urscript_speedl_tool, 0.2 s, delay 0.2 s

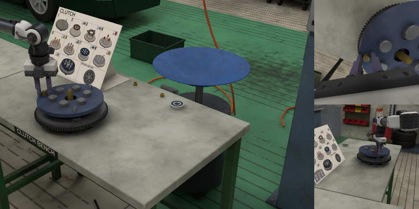R -410 714 1398, 0 100 0, 100 0 2, 27. Base. Camera 820, 1 48 88, 100 -1 0

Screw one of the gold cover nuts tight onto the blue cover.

speedl(in_tool([-0.001, 0.001, -0.002, 0.00, 0.00, -0.47]), a=5)
rq_move(234)
set_base([0.000, 0.000, 0.00])
